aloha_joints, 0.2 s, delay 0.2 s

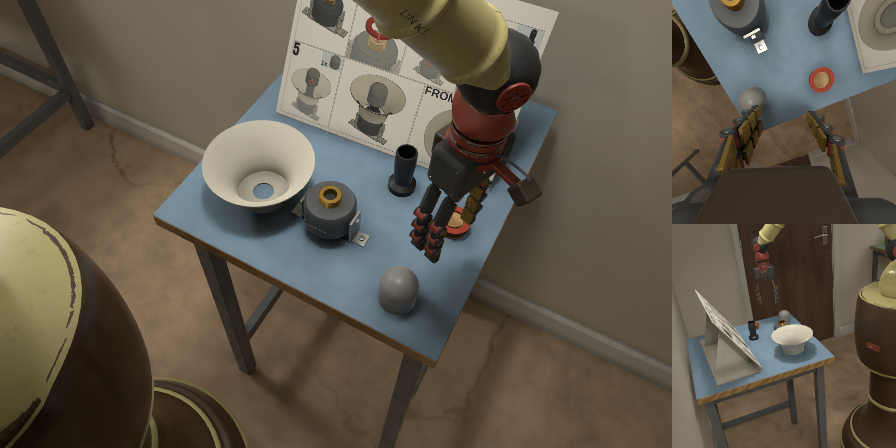R joints 65 26 32 77 0 44 -114, 298 -574 131, 0 0 -100, 76 -65 -1, 72. Torso joints 266. Camera -170 -491 795, 56 9 -83, 17 -99 1
[1.133, 0.462, 0.560, 1.349, -0.002, 0.773, -1.992, 0.55, 0.266]

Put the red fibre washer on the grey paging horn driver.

[1.036, 0.649, 0.516, 1.178, 0.009, 0.790, -2.088, 0.55, 0.266]
